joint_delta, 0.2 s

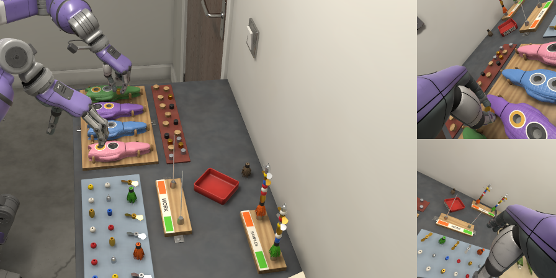R joints 129 59 -61 107 -103 98 -137, 521 -255 302, 0 0 -100, 100 0 0, 96, tips 15 -12 123, 21 106 124, 4 106 125, -13 107 122. L joints 98 65 -64 122 60 -71 42, 511 209 93, 1 1 -100, -97 25 -1, 2, tips 15 -35 125, 16 -59 125, 7 -44 65, -10 -42 57. Torso joints 380. Base. Camera 828 -1165 1088, -2 76 -65, 100 7 6

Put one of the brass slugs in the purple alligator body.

R502499501499500502500500 L491490483556464481565498t501488496i502512496m500499498r500499499 T498 B500500500
